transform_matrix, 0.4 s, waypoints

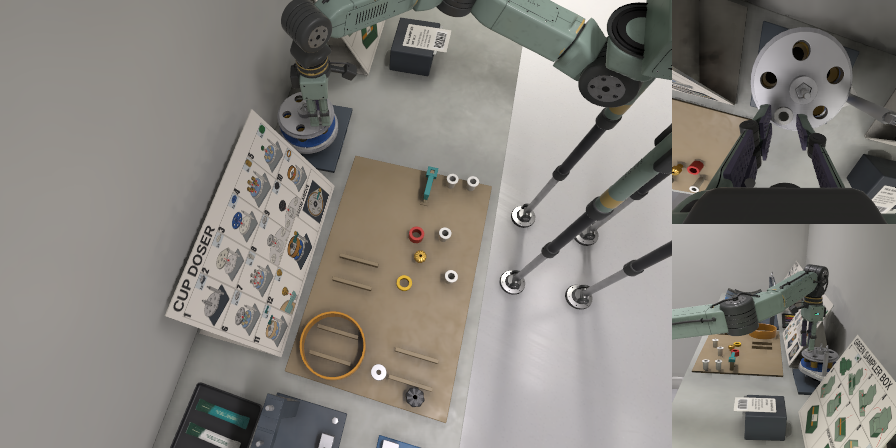R 807 193 145, 1 0 -100, 30 -96 0, 32. Base. Camera 537 753 961, 17 -35 -92, -95 -29 -7
matrix: 0.955 0.296 0.007 0.807 0.296 -0.955 -0.003 0.193 0.006 0.005 -1.000 0.145; gripper: 0.032
base: 0.000 0.000 0.000

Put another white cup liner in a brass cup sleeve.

matrix: 0.947 0.322 0.011 0.740 0.322 -0.947 -0.004 0.200 0.009 0.007 -1.000 0.155; gripper: 0.036
